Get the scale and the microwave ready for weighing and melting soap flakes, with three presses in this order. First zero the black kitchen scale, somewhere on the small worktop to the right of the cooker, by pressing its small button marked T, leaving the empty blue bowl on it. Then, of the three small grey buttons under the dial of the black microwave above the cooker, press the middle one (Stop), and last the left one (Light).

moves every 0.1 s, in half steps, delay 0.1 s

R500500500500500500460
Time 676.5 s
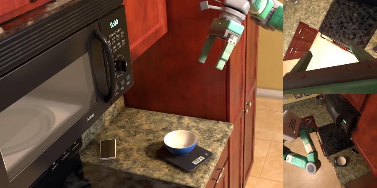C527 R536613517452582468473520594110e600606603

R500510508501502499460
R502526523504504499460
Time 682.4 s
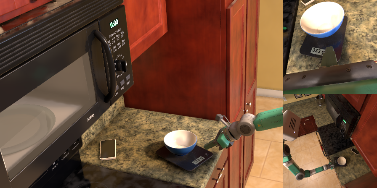C527 R546757626430564532541500591000e652679570

R505388476500498503500
R489392467501498504500
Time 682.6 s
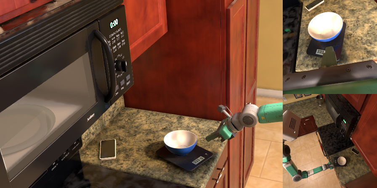C527 R547745624430564532541500591000e659679568

R474394459501498504500
R460400453501498504500
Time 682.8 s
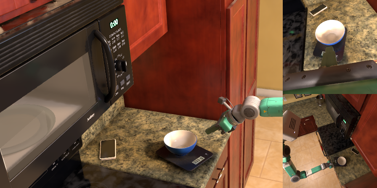C527 R546734620429563532541500591000e663679565

R454400453503498506500
R450404448503498506500
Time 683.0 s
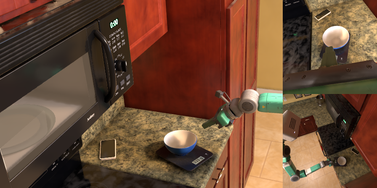C527 R541724615428562532540500592000e663680563

R448406450501498504500
R447410448501498504500
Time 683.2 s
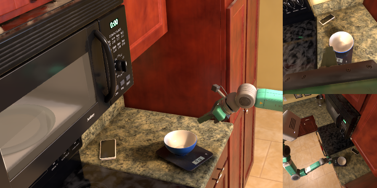C527 R536714610427560532540500592000e661682561

R447408448503498506500
R447408448503498506500
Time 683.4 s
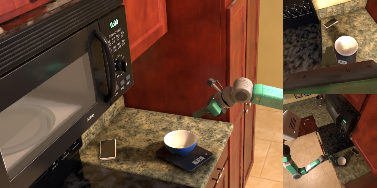C527 R531704605426559532539500592000e657684561

R447408451501498504500e446504515
R447408451501498504500e441498521
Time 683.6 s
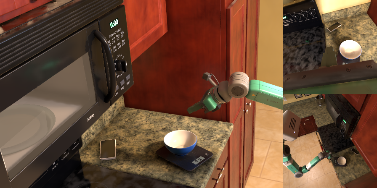C527 R525695599424557531538500592000e652685561

R448408450503498506500e437494525
R447408448503498506500e433490531
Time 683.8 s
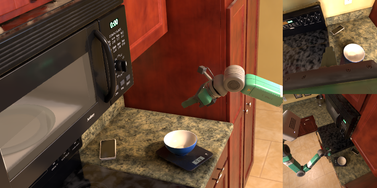C527 R520685594423556531538500593000e646685564

R448410450501498504500e430476545
R446408449501498504500e428460560
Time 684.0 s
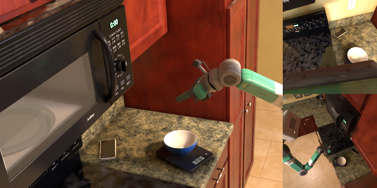C527 R514676589422555531537500593000e639684567

R447408451501498504500e424452562
R446408452503498506500e416448553
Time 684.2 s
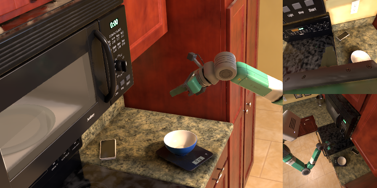C527 R509666584421553531537500593000e631680573

R444408454
R441410456501498504500
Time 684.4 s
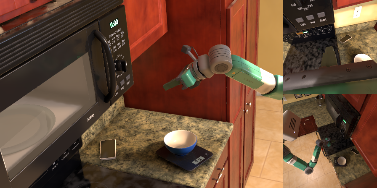C527 R503656579420552531536500593000e623674579

R439414460501498504500
R447430472
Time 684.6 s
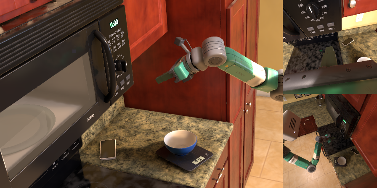C527 R497647574420551531536500593000e613668583

R458450484
R478474493
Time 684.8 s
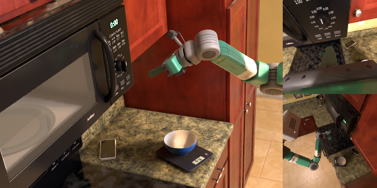C527 R492640572419550531535500593000e604662585

hold
hold
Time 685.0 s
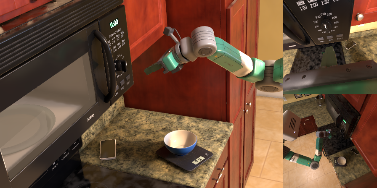C527 R490638571419550531535500593000e600659585

hold
hold
hold
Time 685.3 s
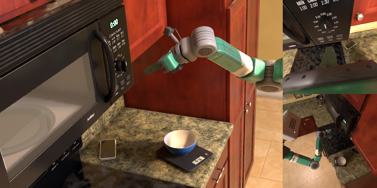C527 R490638571419550531535500594000e600659585

hold
R501502501
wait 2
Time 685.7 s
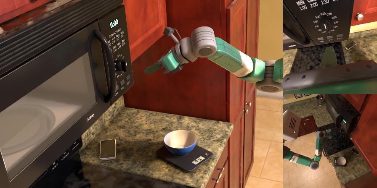C527 R490638571419550531535500594000e600659585

hold
R486514505
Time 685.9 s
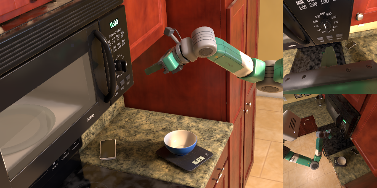C527 R490638571419550531535500594000e601659585

R467532511
R447552519
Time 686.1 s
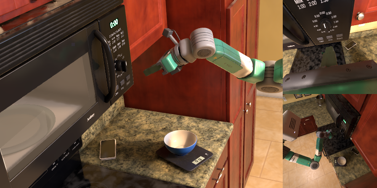C527 R488640572419550530535500594000e600659585

R434562525
R429552527
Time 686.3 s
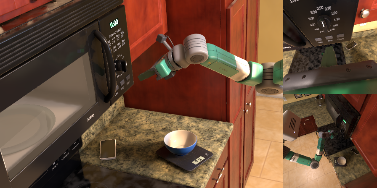C527 R482646574419550530535500594000e599660584

R434536525
R450516519
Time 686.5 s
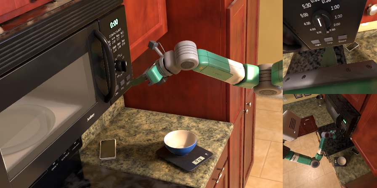C527 R475651577419550531535500594000e597661582

R470504514
R481500509
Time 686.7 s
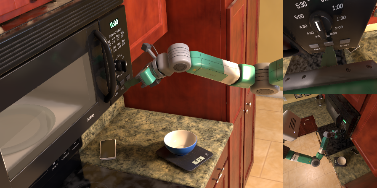C527 R470653579419550531535500593000e594659582

R486500505
R491500502
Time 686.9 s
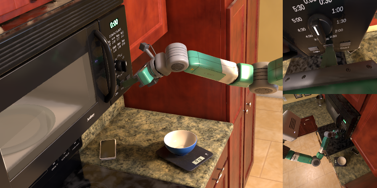C527 R469653580419550531536500593000e593658582

hold
hold
R507500496e510500505
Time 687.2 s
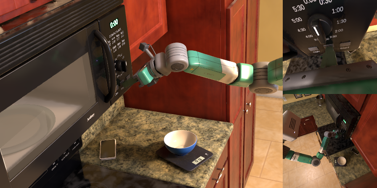C527 R469653580419550531536500593000e593658582

R520500487e518506505
R527500470e518500511
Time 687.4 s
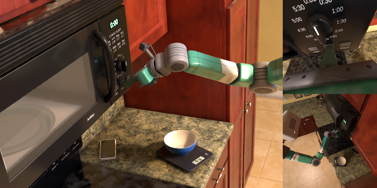C527 R469653580419550531536500593000e593658582

R520500457e509484519
R499498452e489466521
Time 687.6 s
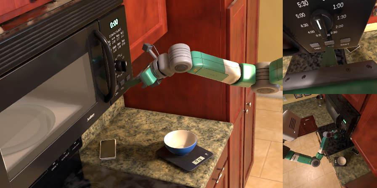C527 R472653577419550531535500594000e595658583

R477500454e471460513
R462500473e466466501
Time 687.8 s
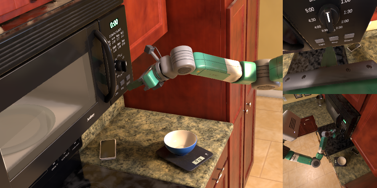C527 R473653572419550531536500593000e594655585

R461500493e471476494
R471500504
